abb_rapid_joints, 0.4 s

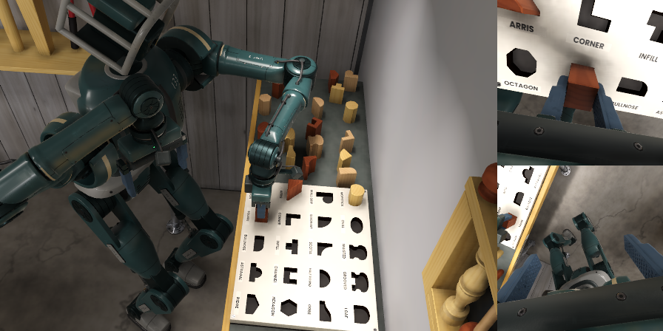R joints 149 54 -102 115 -43 108 -95, 290 -218 367, 0 0 -100, -35 -94 0, 110. L joints 88 20 -93 103 88 -87 108, 404 23 67, 0 0 -100, 43 -90 0, 32. Torso joints 348. Base. Camera 783 -690 1124, -34 58 -74, 86 51 1
T_ROB_R: MoveAbsJ [148.6,53.6,-102.1,114.5,-43.3,107.7,-95.1], vmax, fine, tool0;
T_ROB_R: g_MoveTo 110.0;
T_ROB_L: MoveAbsJ [88.3,20.3,-93.0,103.3,87.5,-86.9,108.4], vmax, fine, tool0;
T_ROB_L: g_MoveTo 32.1;
Set_torso [347.7];
Set_base [0.0,0.0,0.0];

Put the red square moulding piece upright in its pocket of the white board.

T_ROB_L: MoveAbsJ [87.2,20.1,-93.7,103.2,86.3,-86.1,108.5], vmax, fine, tool0;
T_ROB_L: g_MoveTo 43.1;
